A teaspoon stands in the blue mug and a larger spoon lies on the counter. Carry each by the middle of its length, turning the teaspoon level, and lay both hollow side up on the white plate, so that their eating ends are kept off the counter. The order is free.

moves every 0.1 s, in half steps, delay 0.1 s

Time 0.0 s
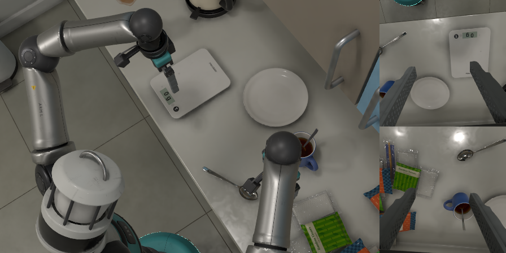C567 R514786328500600500448500585080e494737265 L447776396499600500448500585080e382732394

hold
R501500499 L512504495501500499500
R505500493 L529512490503500494493
R508500488 L553522481506500492500
R510500485 L573530473509498486494
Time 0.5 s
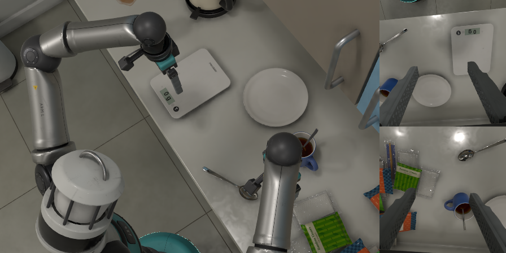C567 R515786327500600500448500585080e495737264 L451778395502600501448500585073e383732394

R514500479 L588536468510498485500
R517500474 L593538465511500482495e557504496
R519500471 L598538464511500482500
R521500467 L596538465511500482494
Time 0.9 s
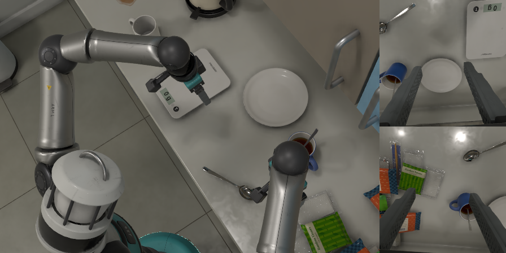C567 R518786322500600500448500585080e495738261 L470786388513599509447499585062e394731393

R521500464 L596538465512498481500
R521500464 L598538464512498481495
R520500468 L598538464511500482500e569500469
R518500472 L596538465511500482497
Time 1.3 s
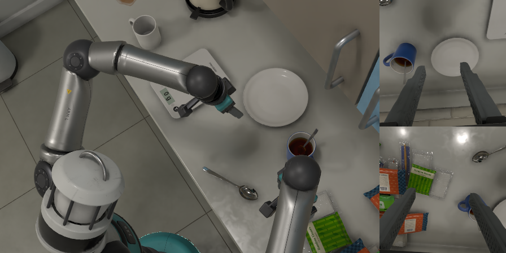C567 R522786315500600500448500585080e496740255 L490794380525595517446499584051e408732389

R515500478 L593542468512498481500
R512500481 L592546467512498481500
R509500486 L589552469511500482500
R507500490 L585558471509500483497
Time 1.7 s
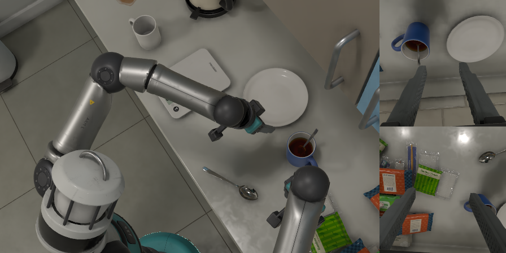C567 R525786310500600500448500585080e496741251 L510804372536590525446499584048e424734381

R505500493 L579564473509500483500e565534456
L573564476509500486500e561542457
L557554480508498488500e546550473
L540540487505498490500e530542486
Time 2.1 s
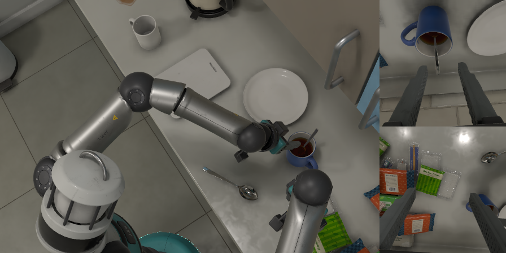C567 R526786309500600500448501585080e496741250 L526817366545584530446499584045e438742372

L521522497503500494500e517524492
hold
hold
hold
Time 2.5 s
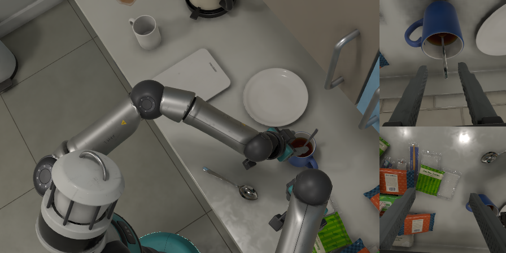C567 R526786309500600500448501585080e496741250 L530821364548582531445500584045e443748369

L501500501
L500500500500500500492
L503510503
L507524507500498500480
L512540510
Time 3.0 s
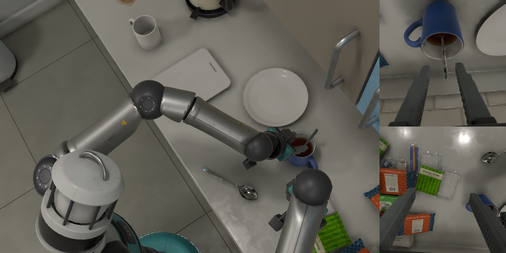C567 R526786309500600500448501585080e496741250 L531823365548582531445500584032e443749370

L515552510500498500489
L515554513
L515550513
L515544510e511544498
